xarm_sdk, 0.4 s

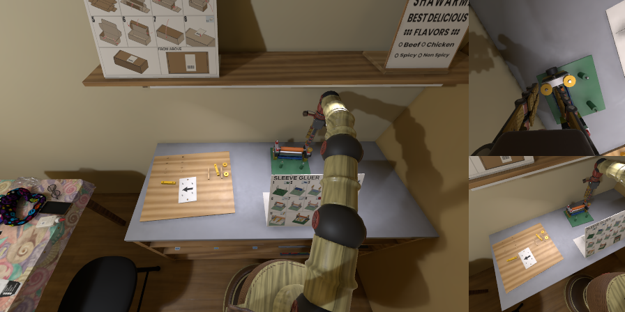R 872 -78 156, 1 0 -100, -98 19 -1, 38. Base. Camera 58 207 932, 60 14 -79, 22 -98 0
arm.set_servo_cartesian([872.4, -78.1, 156.1, -179.5, 0.2, -100.8])
arm.set_gripper_position(246)
base.move(0.0, 0.0, 0.0)

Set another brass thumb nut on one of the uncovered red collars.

arm.set_servo_cartesian([847.7, -39.6, 175.4, -179.6, 0.2, -82.8])
arm.set_gripper_position(304)
base.move(0.1, 0.1, 0.0)
